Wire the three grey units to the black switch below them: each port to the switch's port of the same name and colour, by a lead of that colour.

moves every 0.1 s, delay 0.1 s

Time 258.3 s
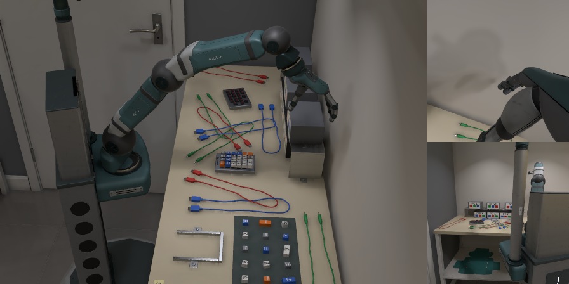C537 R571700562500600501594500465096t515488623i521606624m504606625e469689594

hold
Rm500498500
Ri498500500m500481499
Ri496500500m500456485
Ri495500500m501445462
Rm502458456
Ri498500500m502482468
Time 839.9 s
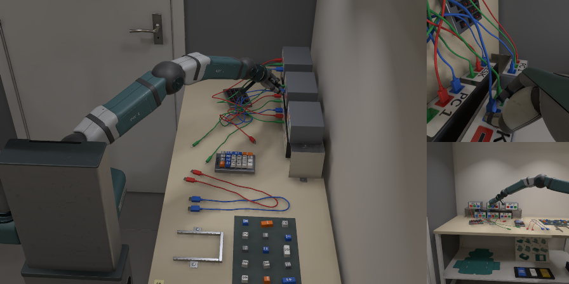C537 R565752676574568499501501600005t516533624i515561625m506545563e469688588

hold
R506502497t500522492
R507502497
R508503497500501500500
R510503496
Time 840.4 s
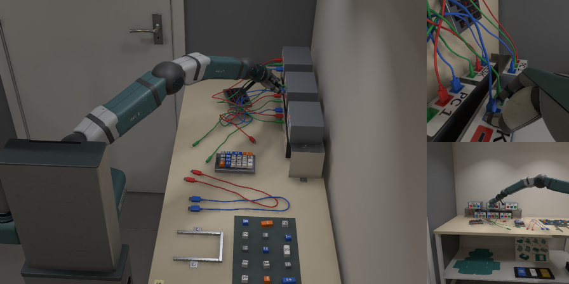C537 R566752676574568498502501600005t516533624i516562626m506545563e469688588

R510502496
R510502495500501500500
Rt499522492i504473489
R509503496t501523491
Rt501524490i504472488
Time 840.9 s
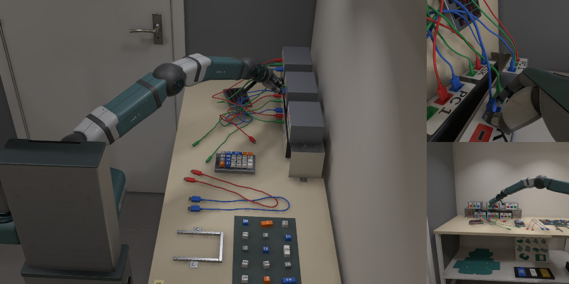C537 R567751676574568498502500600005t517534624i517562626m506545563e470690588

hold
R505504498t500512496i501485495
R501502500500500500500t501500500i502500500
R499501501500499500500t501498500i501502500
Rt500496500i501504500
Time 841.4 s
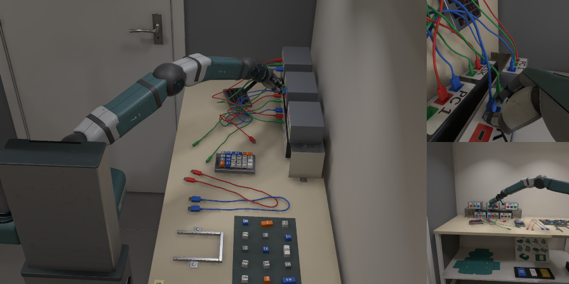C537 R567751676574568498502500600006t518533624i517563626m506545563e470689588

Rt499493500i500505499m500499503
R499500501t498492500i499505499m500499506
Rt497492501i498502500m500500506
R499500501t497495501m500500506
Rt499499500i499499500m500500506
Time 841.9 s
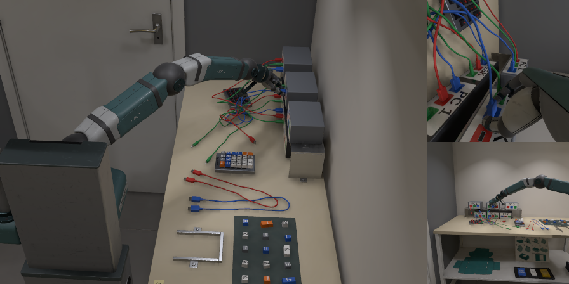C537 R566752676574568498502500600017t517525624i517570625m506544568e469689589

Rt498501500m500500502
R501500499t499502500m500500502
Rt500501500m500500502
R501500499t500501500
R501499499
R501499499500500500500
Rt499500500
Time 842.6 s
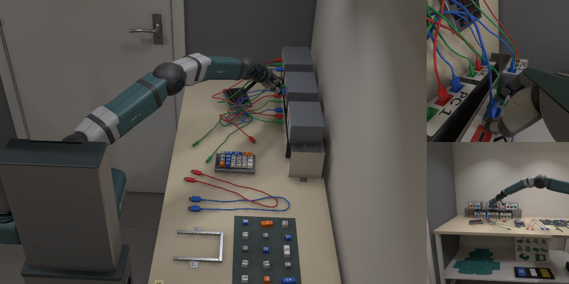C537 R566752676574568498502501600016t516525624i516569625m507543574e469689588

Rt498500500
hold
R499500501
R493501501500499500500t497499500
R486501501
R482501501500498500500t499499500
R483501501500498500500t501500500
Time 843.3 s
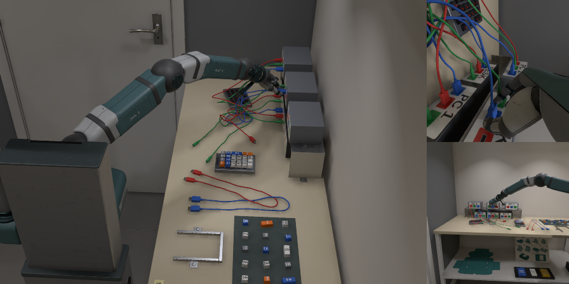C537 R563752676574568499501500600016t514525624i516569625m507543574e468686588

R489501500
hold
hold
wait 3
R499500501
hold
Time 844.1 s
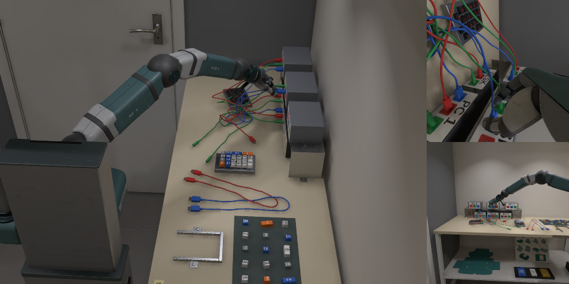C537 R559752676574568500499500600016t515525624i516569625m507543574e466682588

hold
hold
R501499500t500504500i499496500
hold
R500499500t500504500i500495500
Rt500504500i500495500
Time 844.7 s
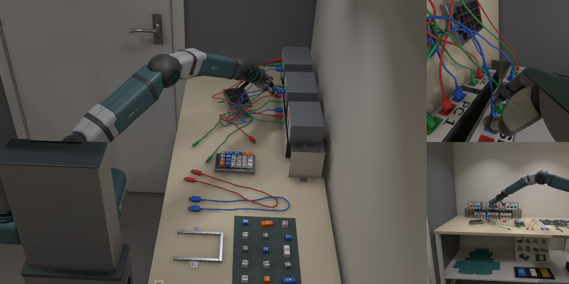C537 R559752677574568500499500600011t515528624i515566625m507543574e466682588

R500499500t500504500i500495500
Ri500495500
R504500499t500504500i501495500
R507500499500501500500t500504500i501495500
R508500499t500504500
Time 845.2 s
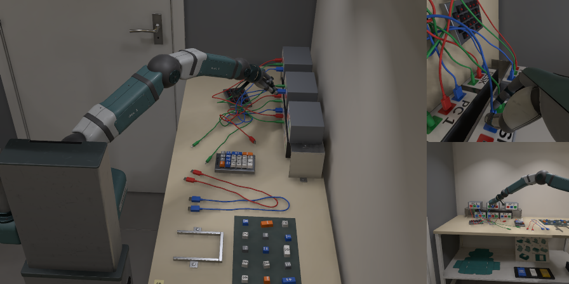C537 R560752677574568500499500600002t515533624i516558626m507543574e466682588

R507501499t500505499i501494498
R509501499500501500500t500508498i501492497m500500498
R510501498t500509497i501491497m500500497
R512501497t499510497i501491497m500500497
R514501496t498509497i501490497m500500497
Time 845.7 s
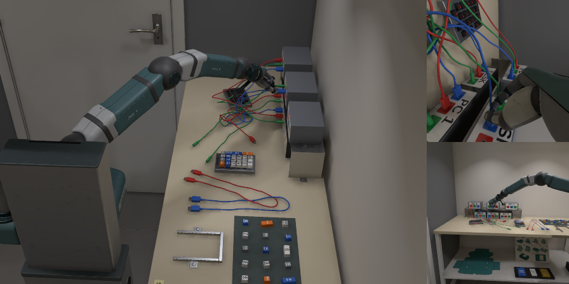C537 R561752677573568500500501600000t518537624i517555625m507544572e467684589

R515500495500501499500t498510497i501489496
R517500495t498511497m500500498
R517500494501502499500t498512496i501488495m500500498
Rt498513496i501487495
Rt498514495i502485494m500500498
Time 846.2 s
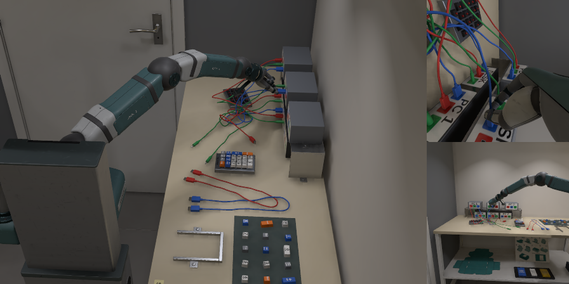C537 R561751677573568499500501600000t518537624i517555625m507544569e467685589

Rt498515495i502484494
R516500495t499515494
R509501497500500499500t498509496i501491496m500500501
R503501498t497497499i499504499m500500504
R502500499t497489500i498513500m500500506
R502500499500500500500t496487501i497514501m500500505
R502500500t496485501i497514501
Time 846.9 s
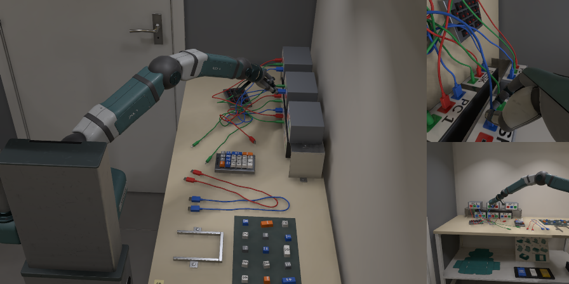C537 R561752677573568500500501600000t518536623i517558624m507543571e467684588

R501500501t498494501i497514502
R499501501t500499500i500503500
R498499501i501498500
hold
R500500500
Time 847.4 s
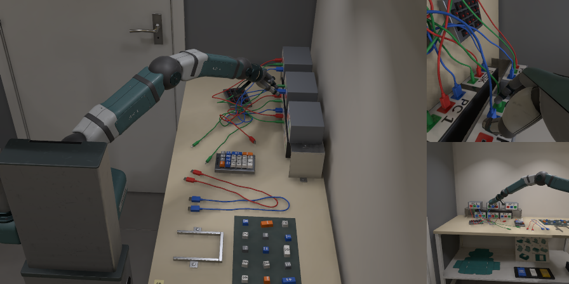C537 R561752677573568500500501600018t515524624i515570625m507544574e467684589

R500498499
R496493499
R492486499500499500500
R485479500500498500500
R480476501500498500500
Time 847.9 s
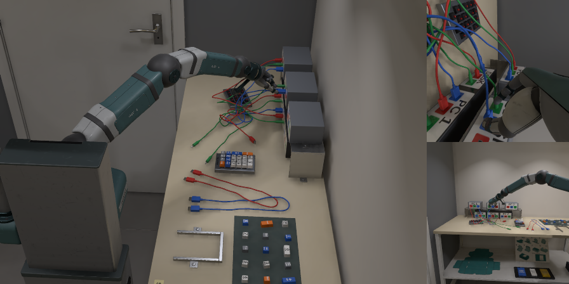C537 R559749677573568500499501600017t515525624i515569625m507544574e466681588

R480478501500498500500
R484483501500498500500
R492491500
hold
hold
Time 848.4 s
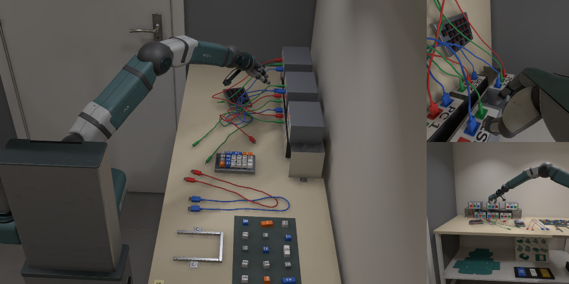C537 R551739678574567503496500600017t515525624i515569625m507544574e461671586

hold
hold
R496502495502503504500t500498500i500502500
R493504490504506508500
R489506484506510513500
R486508479508514517500
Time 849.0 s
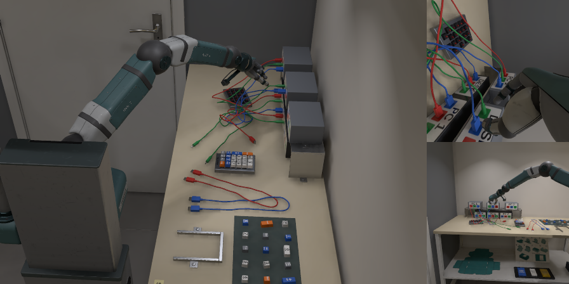C537 R549741676570571502500498600019t515523624i515570625m507544574e460669585

R484513473510518521500
R483515470511521523500
R486518469511523523500
R490521470510524523500
R494525470510525523500
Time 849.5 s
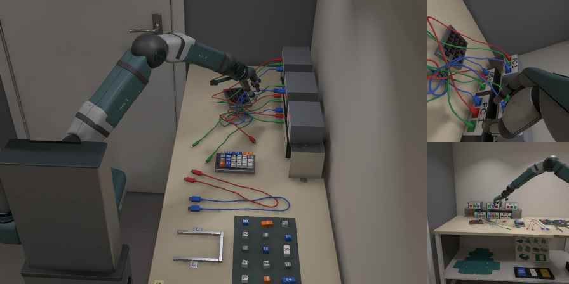C537 R540748662541591498534486593020t515523624i515571625m507544574e458661579

R496526470510526522500
R497527470510527521500
R497528471510526519500
R497530474508523516500
R497530479506519513500
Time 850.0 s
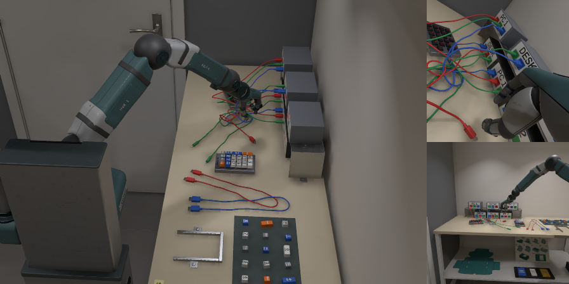C537 R536762648505600506576492565020t515523624i515571625m507544574e461660575

R499528487504512508500
R500523495
R500514499
hold
hold
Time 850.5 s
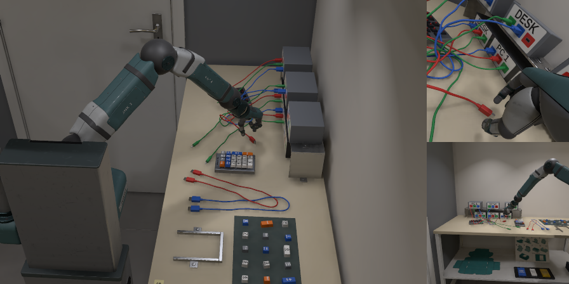C537 R535774642494599513587499549020t515523624i515571625m507544574e464664576

hold
R504507503
R507515505
R506519505
R503518503
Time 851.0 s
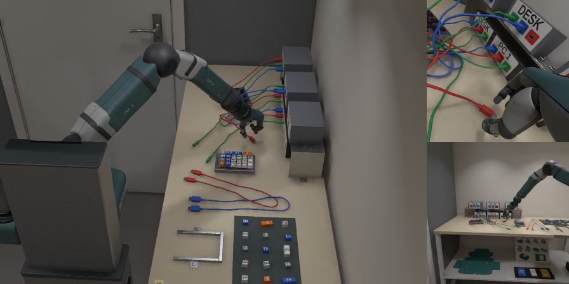C537 R537778643494599513587499549020t515523624i515571625m507544574e466667577

R498512500
R495507497
R493503496
R493501496
R494499497
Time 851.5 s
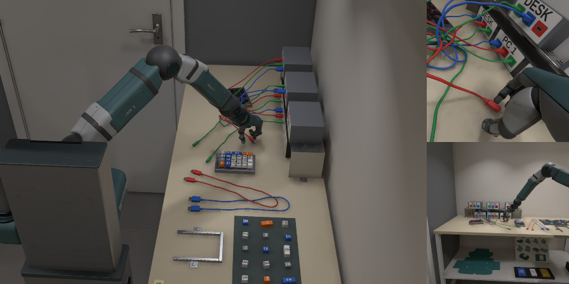C537 R535783643494599513587499550020t515523624i515571625m507544574e467669578

R497498498
R502497501
R505498503
R504499503
R502499501
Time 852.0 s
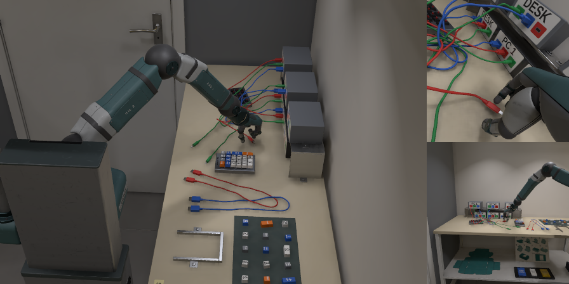C537 R535782643494599513587499549020t515523624i515571625m507544574e467669578

hold
hold
hold
hold
hold
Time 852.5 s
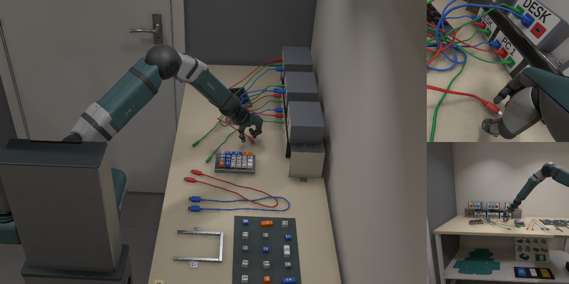C537 R535782643494599513587499549020t515523624i515571625m507544574e467669578

hold
hold
hold
hold
hold
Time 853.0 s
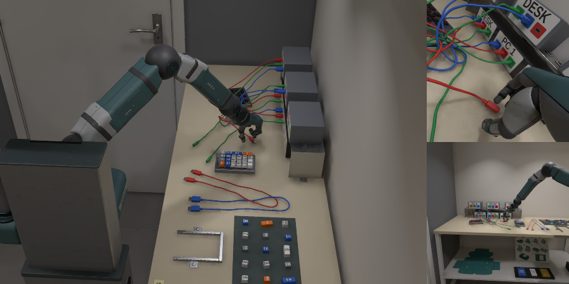C537 R535782643494599513587499549020t515523624i515571625m507544574e467669578

hold
R500502501t501504500i500495500
R500504502500499500500
R498503500t500504500
R495501498t501509498i501490497m500500499
